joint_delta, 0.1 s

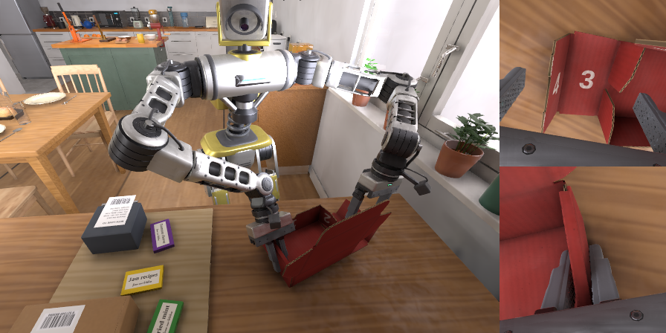R joints 87 24 -125 107 -151 62 -70, 481 -84 26, 63 4 -78, 6 -100 0, 15. L joints 81 47 -92 97 86 -73 53, 471 181 98, 6 -17 -98, 5 -98 17, 110. Torso joints 406. Base. Camera 738 -285 564, -74 32 -59, 40 92 1

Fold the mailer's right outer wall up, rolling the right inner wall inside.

R501505499509476513510499 B500500500
